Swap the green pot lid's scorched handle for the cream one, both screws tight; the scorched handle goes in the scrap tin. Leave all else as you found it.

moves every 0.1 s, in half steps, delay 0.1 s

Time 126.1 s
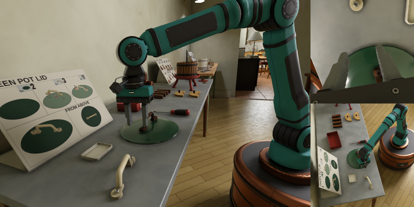C516 R485557384500600499404501527044

R527500630502510499500
R526500630501510502500
R524500625501510502500
R520500599502508499500
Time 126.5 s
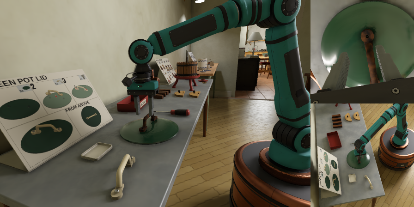C516 R489557409500600499406500534044

R513500565502506499500
R508500531
R504500511
hold
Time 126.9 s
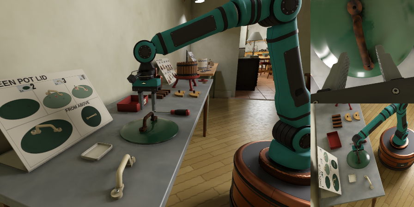C516 R492557420500600499407500537044

hold
hold
R502524499
R502546499
R502552499
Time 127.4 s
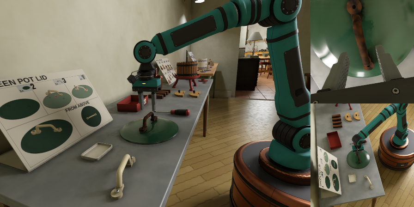C516 R491558420500600500407500537044

R500536500
R503518501
hold
hold
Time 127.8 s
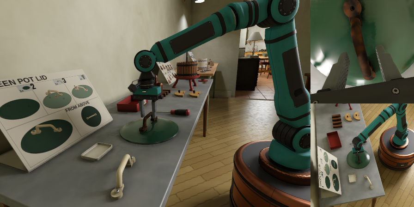C516 R491565420500600500407500537044

hold
R500500500500500500460
R502500499500500500460
R502502499500500500471
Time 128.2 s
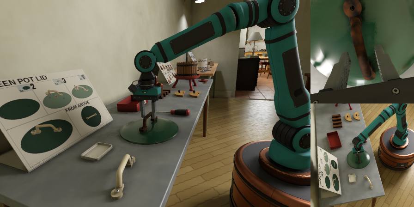C516 R491565420500600500407500537018

hold
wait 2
R502494499
R501482502
R500448506
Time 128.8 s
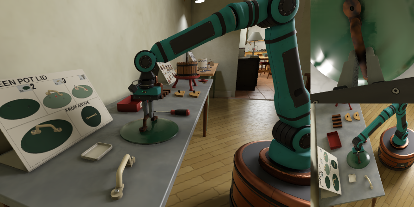C516 R491565420500600500407500537014

R497420519
R485430555500498500500
R472462593500496500500
R465492619500496500500
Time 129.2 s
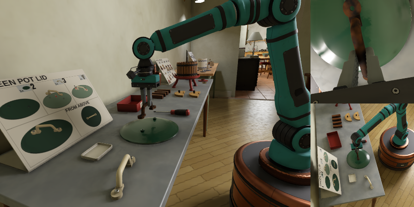C516 R490553427500600500407500536014

R463498626500496500500
R464500627503496501500
R464502628503496501500
R465502627503494501500
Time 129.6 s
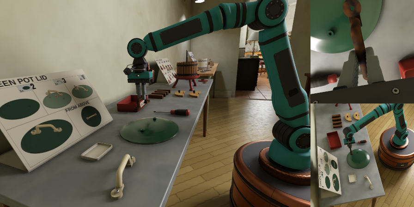C516 R482552450500600500406500534014

R462500628500494500500
R462502625
R463500626500496500500
R465502625503496501500
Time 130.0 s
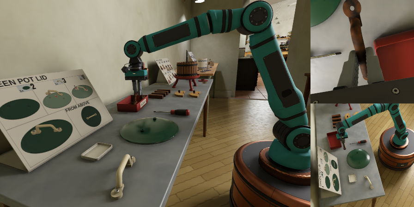C516 R475552474500600499405501531014

R463500627503494501500
R463500626
R465502621500496500500
R472510598500496500500
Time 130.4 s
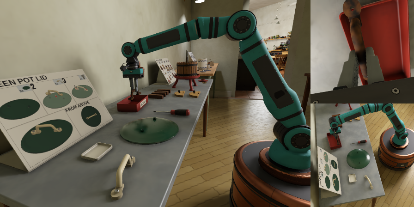C516 R467552501500600499404500527014

R482516568
R492514533
R497506513502500501500
hold
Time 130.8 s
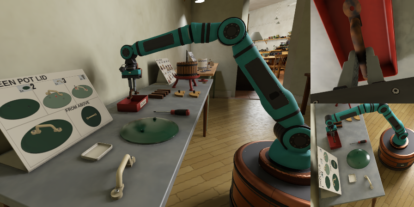C516 R464555510500600500403500526014

hold
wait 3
R503498497
hold
hold
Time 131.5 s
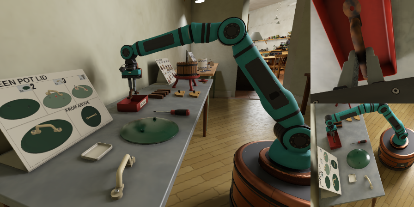C516 R464555510500600500403500526014

hold
R501512496
R500528492
R500552492
R500564494
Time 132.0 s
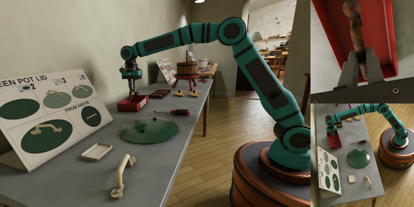C516 R464557509500600500403500526014

R501566498
R502554499
R502536499
R502520499
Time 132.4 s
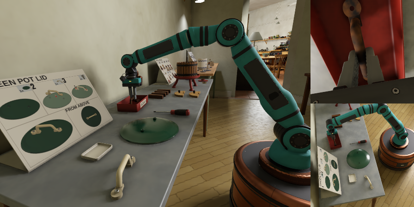C516 R464568509500600500403500526014

hold
hold
hold
R501500498500500500531
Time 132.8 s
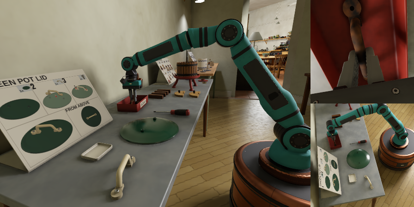C516 R464571509500600500403500526014

hold
hold
hold
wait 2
R502486499
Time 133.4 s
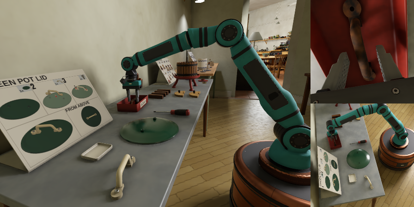C516 R464571509500600500403500526045

R503466497
R505434486
R506414467500498500500
R506430430
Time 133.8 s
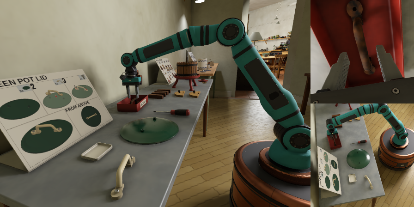C516 R464561507500600500403500526045

R510466396500496500500
R510496373
R513500371500496500500
R513500369
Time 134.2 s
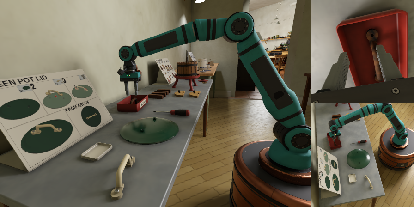C516 R465557488500600500403500524045

R512498372500496500500
R512498370
R513500370498496500500
R514500370
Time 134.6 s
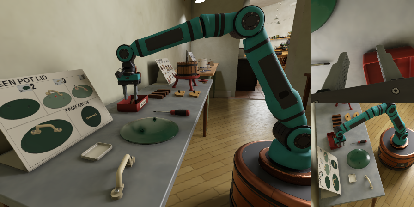C516 R467557464500600501402500522045

R512500370498496500500
R511500371
R512500371500496500500
R513498371
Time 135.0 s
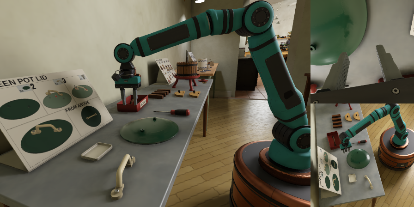C516 R469557439500600500402500520045

R513500371498496500500
R512500371
R512500371498496500500
R511500370
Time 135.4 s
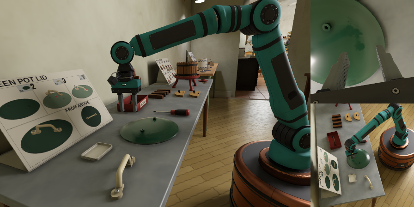C516 R472557412500600500402500517045

R511500370500496500500
R510500370
R511500370498496500500
R512502371
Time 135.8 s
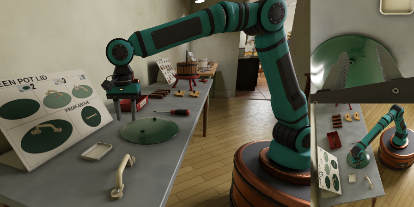C516 R473556390500600501401500516045

R512502371498496500500
R513500371
R512502373500496500500
R511512377
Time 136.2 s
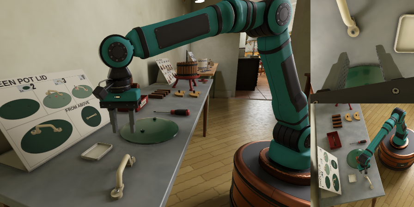C516 R475556366500600501401500514045

R509524390498496500500
R507532429
R504536469
R504524496
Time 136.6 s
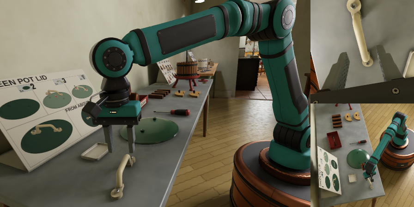C516 R477562347500600500401500512045

hold
hold
R500500502
hold
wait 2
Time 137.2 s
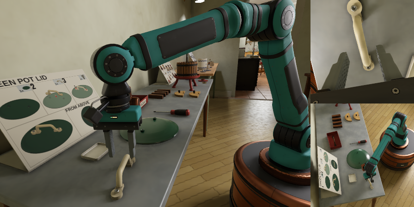C516 R477563347500600500401500512045

R500500504
hold
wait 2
R502526500
R502548500
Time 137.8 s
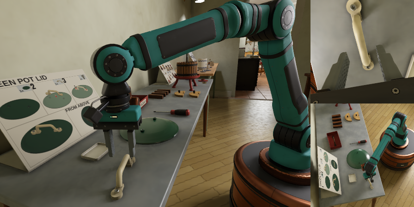C516 R477563348500600500401500512045

R502552500
R500536502
R502518502
hold
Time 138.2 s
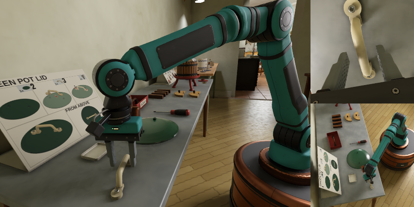C516 R477572348500600500401500512045

hold
R500500500500500500460
R500500500500500500460
R500500502500500500460
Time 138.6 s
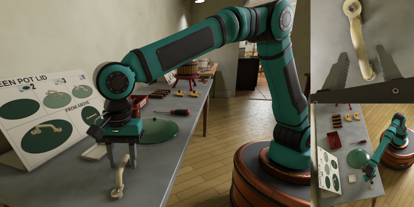C516 R476572348500600500401500512045

hold
R502500502
R502500500500500500466
hold
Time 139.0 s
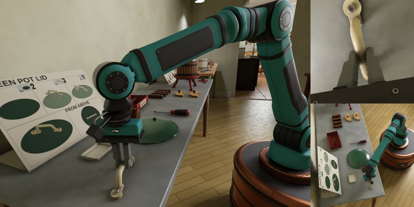C516 R477572348500600500401500512014

hold
hold
hold
R502496502
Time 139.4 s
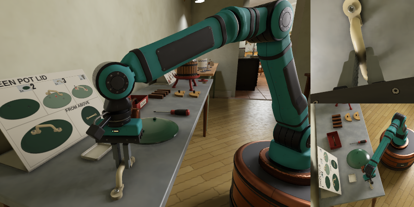C516 R477572348500600500401500512014

R502486502
R502452502
R503422506500502500500
R511410529500504500500
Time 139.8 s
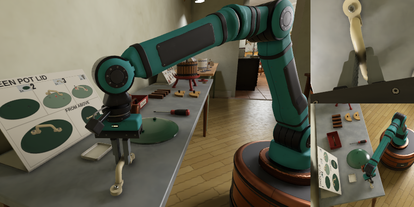C516 R477567348500600500401500512014

R521424558500506500500
R534452590500510500500
R542480611500512500500
R546496622500514500500
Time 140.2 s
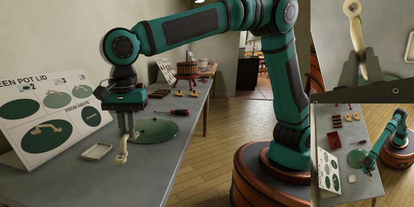C516 R482554363500600500402500518014

R547500626500514500500
R548500625502514500500
R547500625502514500500
R548500624502514500500
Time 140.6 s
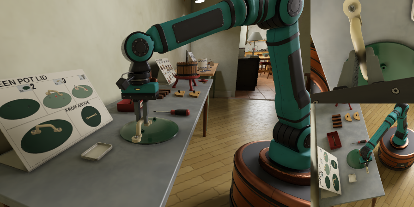C516 R490554383500600500403500526014

R547500624502514499500
R548500623502512499500
R545502618502512499500
R533512588500510500500
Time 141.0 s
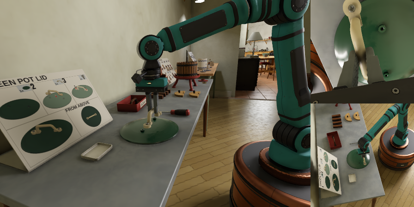C516 R498554407500600500406500534014

R519520552
R509518522502502499500
hold
hold
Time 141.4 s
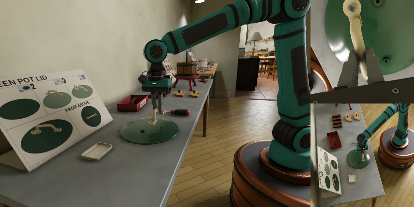C516 R502557416500600500407500537014

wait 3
R502500499
hold
hold
R494502502
R485506506
R465512514
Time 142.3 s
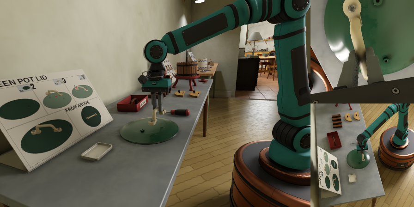C516 R501557416500600500407500537014

R453518521
R454526521
R469530515
R486528508
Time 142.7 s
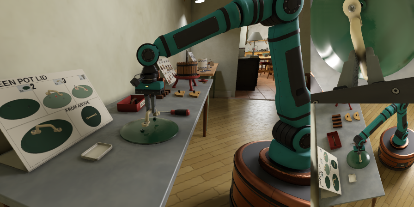C516 R493560419501600500407501537014

R496522501
R502516499
R502512499
R502508499
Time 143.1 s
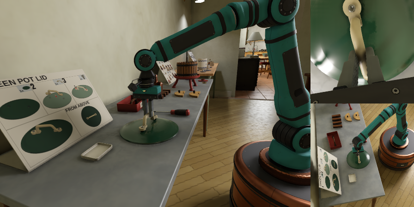C516 R492565420500600500407500537014

R501506502
hold
hold
R502502499
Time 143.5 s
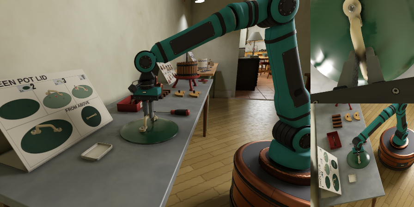C516 R492566420500600500407500537014

hold
hold
R502502499500500500531
hold
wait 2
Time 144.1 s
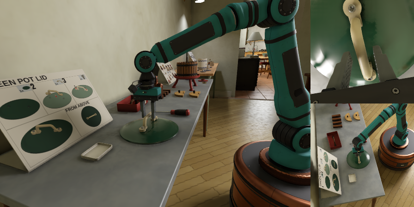C516 R492566420500600500407500537044

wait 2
R501484502
R503464503502498499513
R519442516510484498500
R539434534519466494500
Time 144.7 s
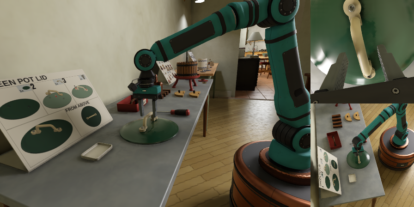C516 R491563420500600500407500537058

R561448554532446495500
R573474570542432494500
R580494578549422499500
R580498578550420504500
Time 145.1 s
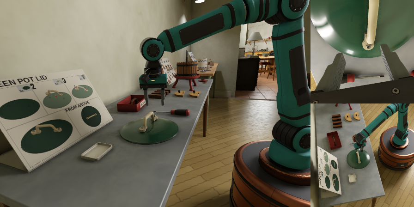C516 R503553431500598522400499501058

R578496577549420513500
R573494573548420517500
R573494573545420523500
R570494570541420529500
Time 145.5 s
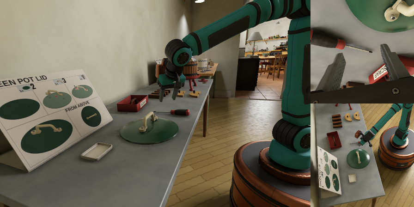C516 R515553444478588543410499456058

R571494566534420535500
R568498559529422536500
R556518542521440530500
R539542525513460523500
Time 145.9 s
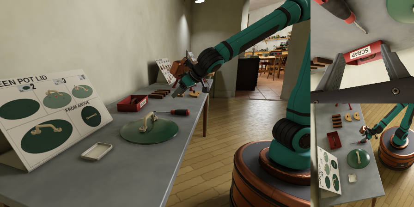C516 R527551457440568541444500417058

R525558516507474517500
R519558511503482510500
R513554505502490504500
R506542500
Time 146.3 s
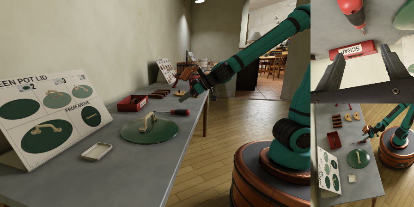C516 R533560461424558530463500407058

hold
hold
hold
R499524498500502500500
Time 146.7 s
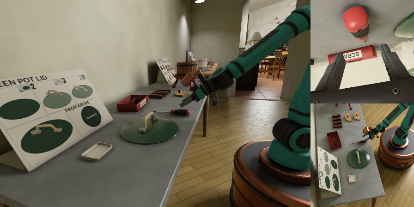C516 R534565461424558529464500407058

R498546494500504500500
R498560494
R499556496
R502544499
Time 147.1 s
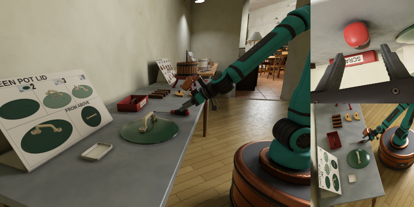C516 R533572460424558531463500407058

R502528499
hold
hold
hold
